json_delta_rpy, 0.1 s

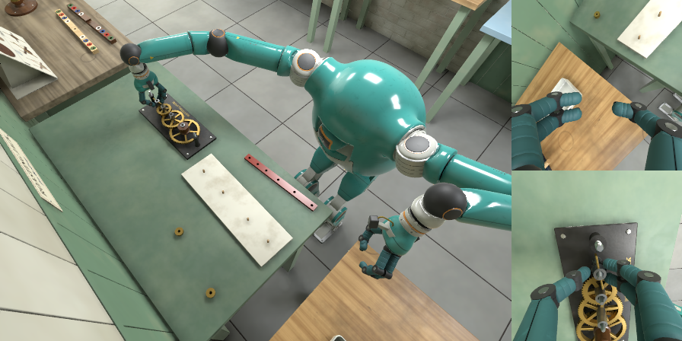R 538 -601 65, -7 -1 -100, -99 -8 7, 18, tips 0 -18 145, 12 17 147, -12 17 146. L 433 339 232, 53 -8 -84, -67 -66 -35, 38, tips 0 28 130, 12 -27 130, -12 -27 130. Base. Camera 744 322 956, -31 -40 -86, -79 62 0

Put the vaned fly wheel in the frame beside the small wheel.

{"right": {"position": {"x": 0.5, "y": 0.8, "z": 9.4}, "grip": 0.21, "middle": {"middle_x": 0.0, "middle_y": -1.1, "middle_z": 0.1}}}
